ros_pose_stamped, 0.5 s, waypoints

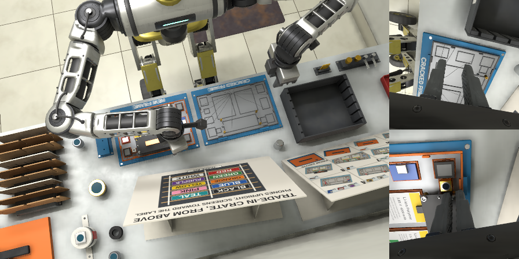R 404 -84 25, 1 0 -100, 99 17 1, 7. L 310 255 111, 0 0 -100, 100 -1 0, 25. Base. Camera 668 -67 989, -29 5 -96, 25 97 -2
right_pose: {position: {x: 0.4039, y: -0.0835, z: 0.0255}, orientation: {x: 0.644, y: 0.765, z: 0.001, w: 0.003}}
right_gripper: {position: 0.0073}
left_pose: {position: {x: 0.3101, y: 0.2553, z: 0.1111}, orientation: {x: -0.709, y: -0.705, z: 0.001, w: 0.002}}
left_gripper: {position: 0.0249}
base: {forward: 0.0000, left: 0.0000, turn_left: 0.000}

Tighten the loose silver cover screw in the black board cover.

right_pose: {position: {x: 0.4039, y: -0.0835, z: 0.0245}, orientation: {x: 0.597, y: 0.802, z: 0.001, w: 0.003}}
right_gripper: {position: 0.0223}
left_pose: {position: {x: 0.3101, y: 0.2553, z: 0.1110}, orientation: {x: -0.709, y: -0.705, z: 0.000, w: 0.003}}
base: {forward: -0.0001, left: 0.0000, turn_left: 0.000}
